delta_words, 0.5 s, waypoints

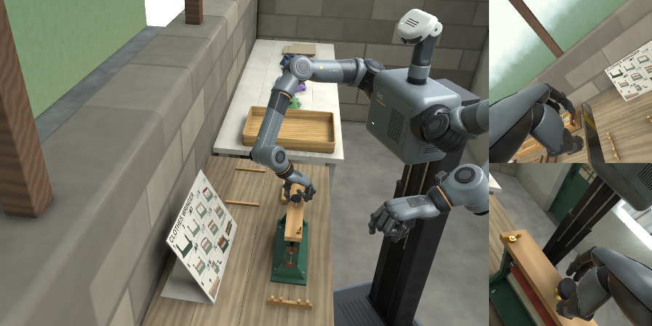R 211 965 1304, 0 100 -1, 98 0 20, 46, tips 17 15 124, 26 78 124, 6 78 124, -13 40 66. L 356 715 825, -28 96 -2, 96 28 5, 26, tips 16 -18 124, 26 -75 125, 6 -44 75, -13 -40 67. Base. Camera 1225, 1 53 85, 100 -2 0

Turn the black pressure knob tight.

R left 1 up 1 near 1 ccw 2 close 7t500506500i500495500m500495500r500501499 L right 0 close 1t500500500i500500500m500500500r500500500 B500500500
